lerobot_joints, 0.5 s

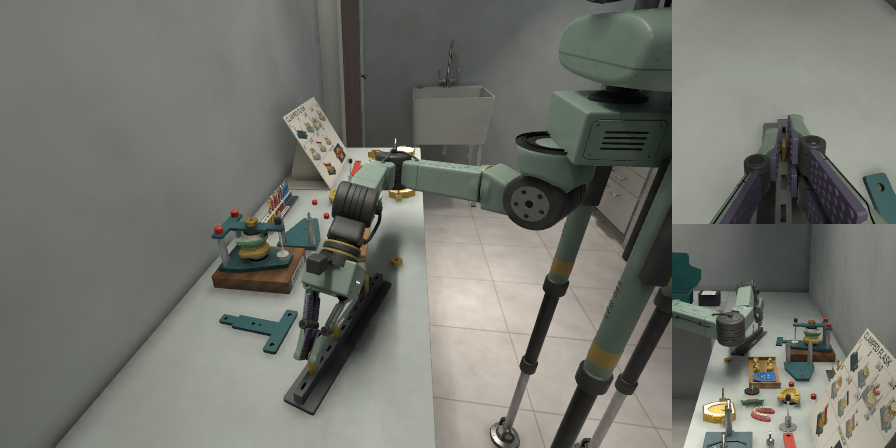R joints 36 84 -81 129 -102 57 18, 590 344 75, 15 69 -71, 98 -21 0, 6. Torso joints 592. Base. Camera 427 691 503, 26 -84 -48, -96 -27 -5
{"j1.pos": 35.7, "j2.pos": 84.2, "j3.pos": -80.7, "j4.pos": 129.2, "j5.pos": -101.6, "j6.pos": 57.5, "j7.pos": 18.2, "grip.pos": 5, "t1.pos": 592.2, "forward.pos": 0.0, "left.pos": 0.0, "turn_left.pos": 0.0}

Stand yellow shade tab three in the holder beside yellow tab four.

{"j1.pos": 35.1, "j2.pos": 86.4, "j3.pos": -77.1, "j4.pos": 128.6, "j5.pos": -97.8, "j6.pos": 59.1, "j7.pos": 18.3, "grip.pos": 0, "t1.pos": 592.3, "forward.pos": 0.0, "left.pos": -0.1, "turn_left.pos": 0.0}
